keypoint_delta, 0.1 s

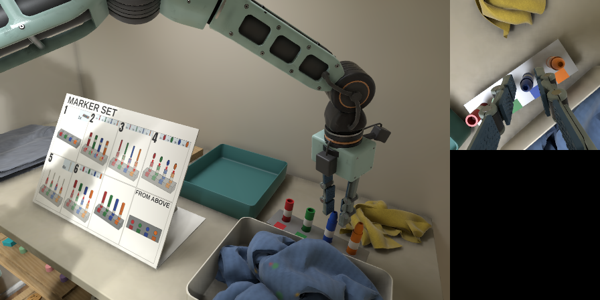R 261 372 500, 21 97 13, 53 0 -85, 30. Base. Camera 494, 3 44 90, 100 -6 0

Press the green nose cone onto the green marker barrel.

R500481500499501500499501500 B500500500
